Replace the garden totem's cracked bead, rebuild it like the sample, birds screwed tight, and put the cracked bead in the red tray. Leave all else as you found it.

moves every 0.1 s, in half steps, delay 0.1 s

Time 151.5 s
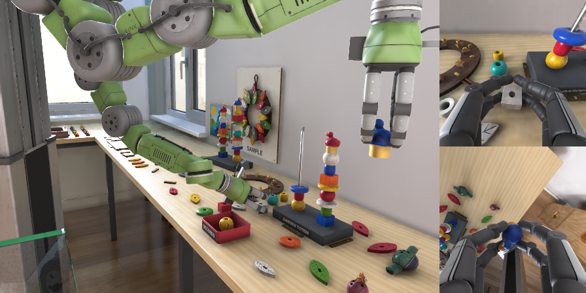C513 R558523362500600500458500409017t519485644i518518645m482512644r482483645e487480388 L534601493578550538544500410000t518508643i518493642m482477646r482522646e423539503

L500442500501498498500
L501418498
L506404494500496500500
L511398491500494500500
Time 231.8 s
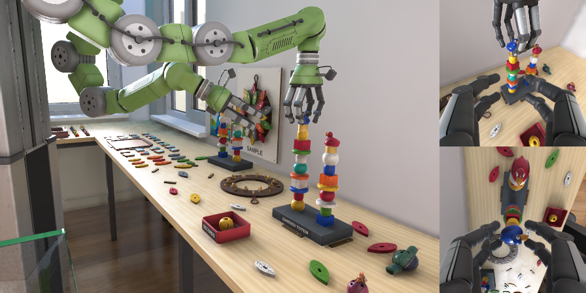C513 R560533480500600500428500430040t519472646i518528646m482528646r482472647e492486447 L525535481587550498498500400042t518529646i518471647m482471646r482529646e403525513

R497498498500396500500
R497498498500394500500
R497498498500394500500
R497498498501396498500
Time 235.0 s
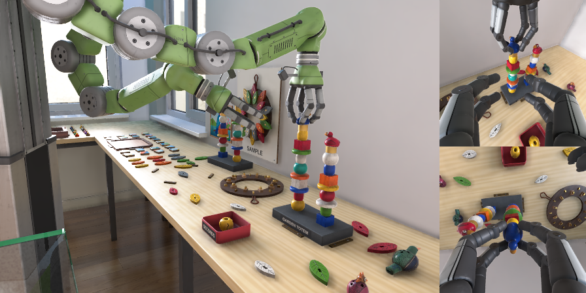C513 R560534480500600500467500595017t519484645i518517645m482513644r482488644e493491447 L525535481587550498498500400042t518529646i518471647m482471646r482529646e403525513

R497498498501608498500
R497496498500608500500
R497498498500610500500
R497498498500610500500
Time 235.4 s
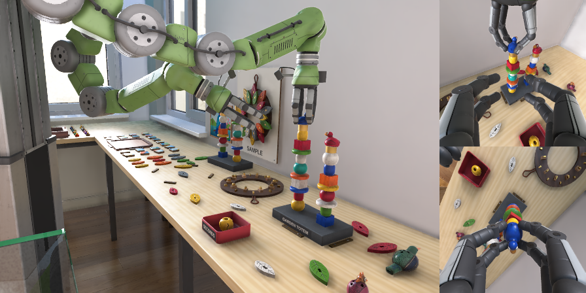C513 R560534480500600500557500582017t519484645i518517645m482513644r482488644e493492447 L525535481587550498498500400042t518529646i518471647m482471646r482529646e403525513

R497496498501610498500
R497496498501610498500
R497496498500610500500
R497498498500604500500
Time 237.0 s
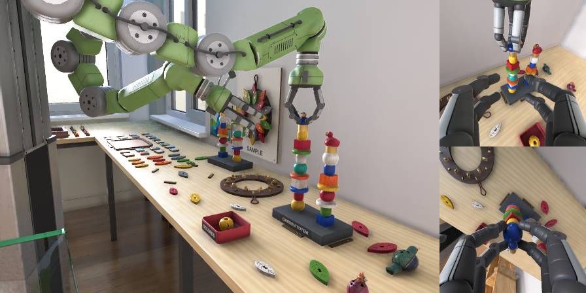C513 R560534480500600500595500467020t519482646i518518646m482514645r482486645e493492447 L525535481587550498498500400042t518529646i518471647m482471646r482529646e403525513

Ri500502499r500498499
Rt500498500i500502500m500503500r500498500
Rt500491500i500509500m500511501r500488501
Rt499489501i500509501m500513502r500485502
Rt499493501i500506501
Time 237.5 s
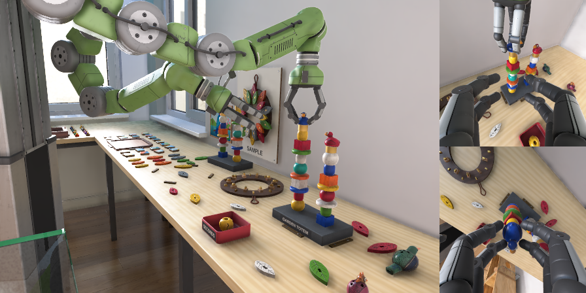C513 R560534480500600500595500467032t519475646i518524645m482521645r482479645e493492447 L525535481587550498498500400042t518529646i518471647m482471646r482529646e403525513

Rt500498501m500505501r500495501
R497498498500476500500t500501500
R497498498500434500500r500501500
R497498498500404500500
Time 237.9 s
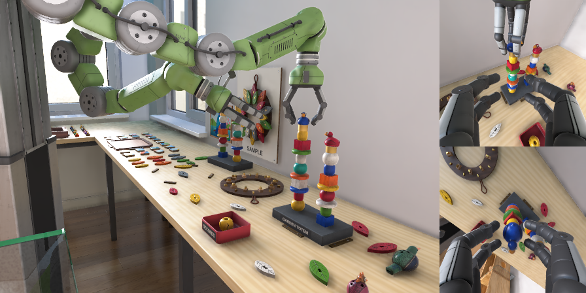C513 R560534480500600500600500490040t518472647i518528646m482528646r482471647e493492447 L525535481587550498498500400042t518529646i518471647m482471646r482529646e403525513

R497498498500396500500
R497498498500396500500
R497498498500394500500
R497498498500394500500
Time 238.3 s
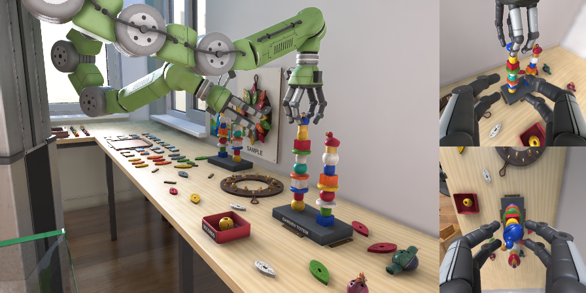C513 R560534480500600500583500556040t518472646i518528646m482528646r482472647e493492447 L525535481587550498498500400042t518529646i518471647m482471646r482529646e403525513

R495498497500396500500
R497498498500396500500
R497498498500394500500
R497498498500394500500
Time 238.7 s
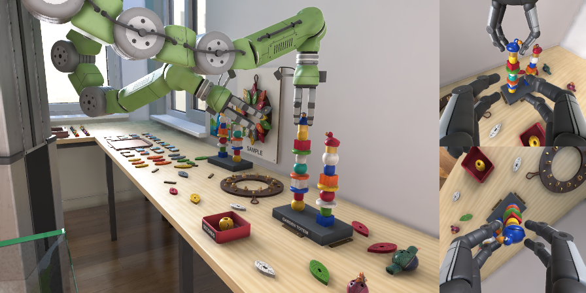C513 R560534480500600500517500599040t518472646i518528646m482528646r482472647e493491447 L525535481587550498498500400042t518529646i518471647m482471646r482529646e403525513

R497498498500396500500
R497498498500396500500
R497500498500396500500
R497498498500394500500
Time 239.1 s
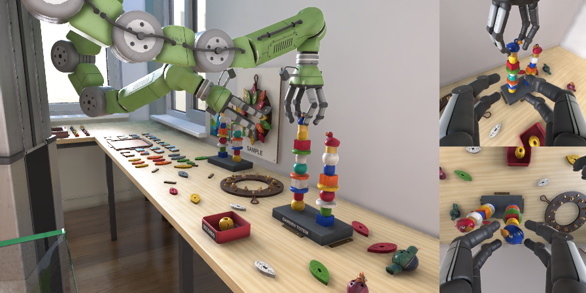C513 R560534480500600500433500574040t518472646i518528646m482528646r482472647e492490447 L525535481587550498498500400042t518529646i518471647m482471646r482529646e403525513

R497496498500394500500
R497498498500396500500
R497498498500396500500
R497498498501394498500
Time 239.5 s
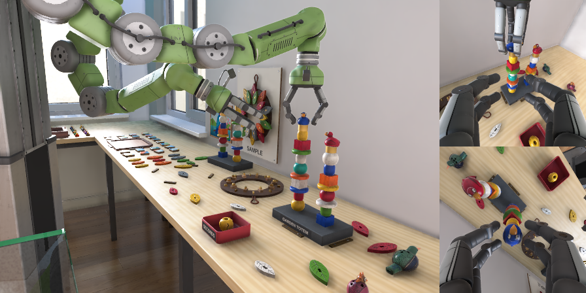C513 R560534480499600500401499514040t518472646i518528646m482528646r482472647e492488447 L525535481587550498498500400042t518529646i518471647m482471646r482529646e403525513

R497498498501394498500
R497498498500396500500
R498498499500396500500
R498498499500396500500
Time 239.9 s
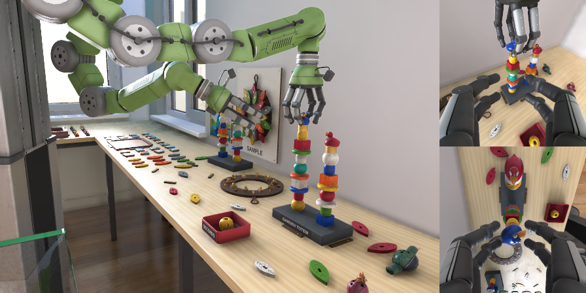C513 R560534480500600500428500430040t518472646i518528646m482528646r482472647e492484446 L525535481587550498498500400042t518529646i518471647m482471646r482529646e403525513

R497498498500394500500
R497496498501394498500
R497498498501396498500
R497498498500396500500
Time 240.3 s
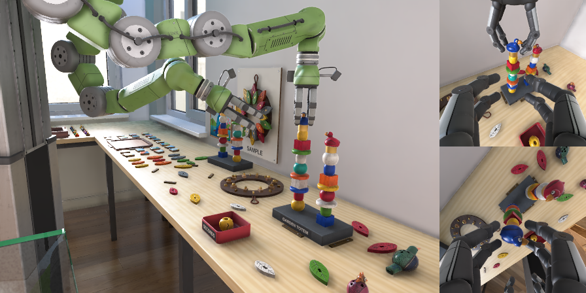C513 R560534480500600500500500400040t518472646i518528646m482528646r482472647e491480446 L525535481587550498498500400042t518529646i518471647m482471646r482529646e403525513

R497498498500396500500
R498498499500394500500t500505500i500495500m500495500r500506500
R498498499500394500500t500511500i500489500m500489500r500511500
R497498498500420500500t500512500i500489500m500488500r500512500
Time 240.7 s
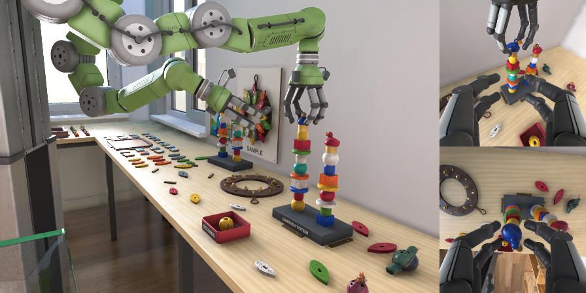C513 R560534480500600500572500431031t518477647i518524646m482524647r482476647e491475446 L525535481587550498498500400042t518529646i518471647m482471646r482529646e403525513

R497498498501462498500t500502499i500497499m500497499r500503499
Rt500506497i500490496m500490496r500511496
R498498496500500500500t500514494i500480491m500480491r500520491
Rt500511496i500485494m500485494r500515494
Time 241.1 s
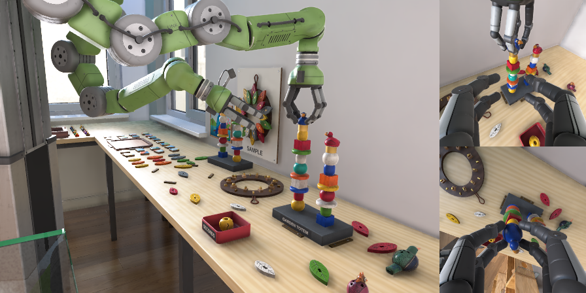C513 R560534480500600500583500444017t519482645i518515644m482516645r482486644e490474446 L525535481587550498498500400042t518529646i518471647m482471646r482529646e403525513

Rt500511495i500486494m500486494r500513494
R495496497500526500500t499512495i500485494m500485494r500514494e503516499 Le503498499
R495496497500570500500
R497498498500598500500t499513495i500484493m500483493r500515493
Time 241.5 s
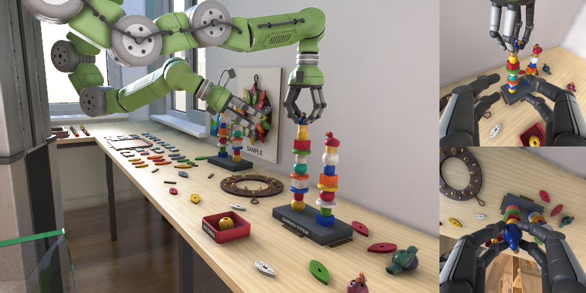C513 R560534480500600500573500432016t519482645i518515644m482515645r482487644e490476446 L525535481587550498498500400042t518529646i518471647m482471646r482529646e403525513

R497498498501608498500
R495496497501610498500t500512495i500486494m500484493r500513494
R497496498500610500500
R497498498500610500500t500515494i500483492m500481492r500516492
